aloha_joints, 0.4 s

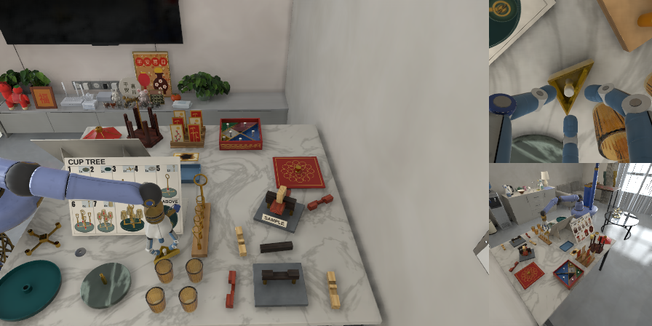R joints 29 81 52 48 123 -69 -102, 680 -120 65, 1 -1 -100, 38 -93 1, 38, tips 0 -27 146, 23 13 146, -23 14 146. Torso joints 583. Base. Camera 930 -824 1027, 3 76 -64, 100 -4 0
[0.511, 1.416, 0.901, 0.845, 2.155, -1.198, -1.786, 0.27, 0.000, -0.027, 0.146, 0.023, 0.013, 0.146, -0.023, 0.014, 0.146, 0.583, 0.000, 0.000, 0.000]

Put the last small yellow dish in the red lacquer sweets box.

[0.515, 1.424, 0.896, 0.857, 2.148, -1.179, -1.779, 0.25, 0.000, -0.025, 0.146, 0.021, 0.012, 0.146, -0.021, 0.013, 0.146, 0.583, 0.000, 0.000, 0.000]
